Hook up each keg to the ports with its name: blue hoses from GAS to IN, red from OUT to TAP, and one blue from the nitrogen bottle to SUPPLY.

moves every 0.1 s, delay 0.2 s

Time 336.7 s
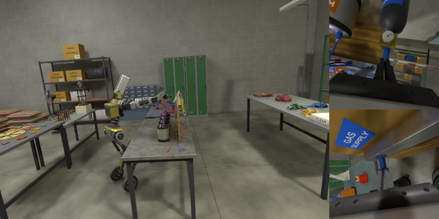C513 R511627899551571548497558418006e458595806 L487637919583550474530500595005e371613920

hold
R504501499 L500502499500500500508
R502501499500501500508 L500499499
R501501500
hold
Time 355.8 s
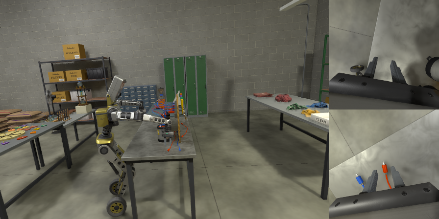C513 R492683665493597476405500530036e435606649 L410665868501597526600500496037e339606864

R500520502e503506508
R500517501e503505507
R501513500e501507504
R500511500
R500508500
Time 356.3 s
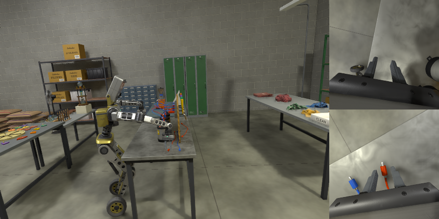C513 R492692665492596475404500529036e437609653 L410665868501597526600500496037e339606864

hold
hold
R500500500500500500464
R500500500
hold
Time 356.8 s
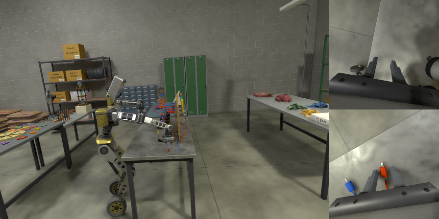C513 R493696665492596475404500529034e437612654 L410665868501597526600500497037e339606864

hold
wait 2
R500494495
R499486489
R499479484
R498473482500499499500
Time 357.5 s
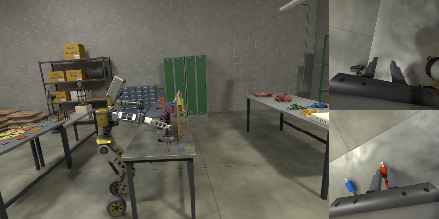C513 R493694664492596475404500529015e436610651 L410665868501597526600500496037e339606864

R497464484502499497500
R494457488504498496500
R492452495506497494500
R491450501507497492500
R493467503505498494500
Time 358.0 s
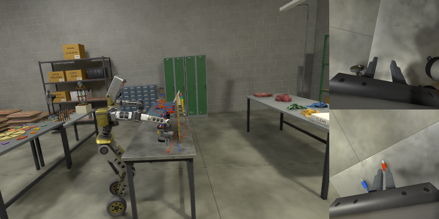C513 R491678656497597478404503527000e430601640 L410665868501597526600500496037e339606864

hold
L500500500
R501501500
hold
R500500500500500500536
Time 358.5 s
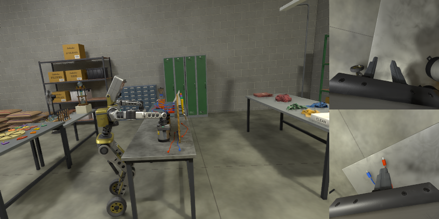C513 R488664657505599485403509524000e423596632 L410665868501597526600500496037e339606864

hold
hold
hold
R500501500
R502504500499500501500
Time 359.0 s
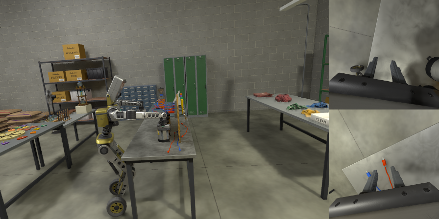C513 R488664657505599485403509525036e423596632 L410665868501597526600500496037e339606864

R504508500498500503500
R505513500496500505500
R505518499495500505500
R505522499495499506500
R505525498495499506500
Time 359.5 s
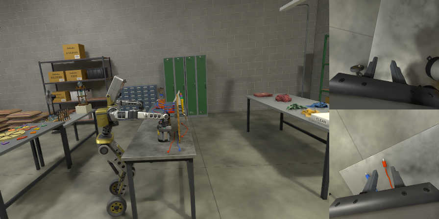C513 R490668657500598481403505524036e426597635 L410665868501597526600500496037e339606864

R503525499
R502522500
R501517499
R500513500500500500500
hold
